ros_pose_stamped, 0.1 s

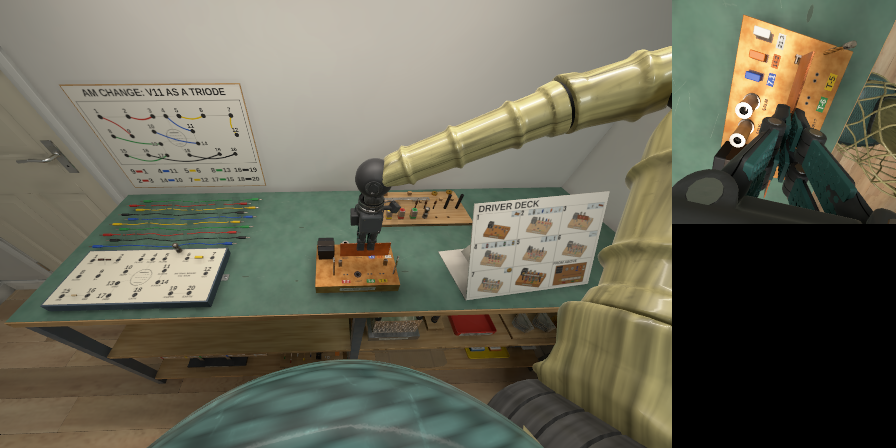R 552 -186 149, 0 0 -100, -99 17 0, 1. Base. Camera 130 -16 680, 69 -13 -71, -19 -98 0
pose: {position: {x: 0.5524, y: -0.1863, z: 0.1495}, orientation: {x: 0.646, y: -0.764, z: 0.001, w: 0.000}}
gripper: {position: 0.0012}
base: {forward: 0.0000, left: 0.0000, turn_left: 0.000}

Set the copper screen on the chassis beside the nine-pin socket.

pose: {position: {x: 0.5524, y: -0.1861, z: 0.1474}, orientation: {x: 0.645, y: -0.764, z: 0.001, w: 0.000}}
gripper: {position: 0.0000}
base: {forward: 0.0001, left: 0.0000, turn_left: 0.000}
